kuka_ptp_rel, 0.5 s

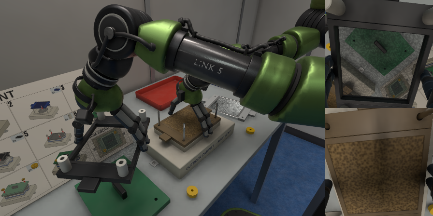R joints -43 -6 93 -38 -70 -109, 396 -14 79, 0 0 -100, -94 35 0, 126, tips 0 -85 139, 12 83 141, -12 83 141. L joints 3 -7 113 -11 -67 -163, 478 264 191, 0 0 -100, 94 33 0, 126, tips 0 76 144, 12 -77 145, -12 -77 145. Torso joints 845. Base. Camera 223 491 467, 40 -75 -53, -89 -45 -4

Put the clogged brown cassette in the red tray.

R: PTP_REL {A1 0.07, A2 0.00, A3 0.09, A4 0.18, A5 0.22, A6 -0.58}
R: GRIP(121.6)
R: SET_thumb({thumb_x 0.0, thumb_y 29.8, thumb_z 8.0})
R: SET_index({index_x 0.0, index_y -23.8, index_z 5.6})
R: SET_middle({middle_x 0.0, middle_y -24.4, middle_z 5.8})
L: GRIP(121.8)
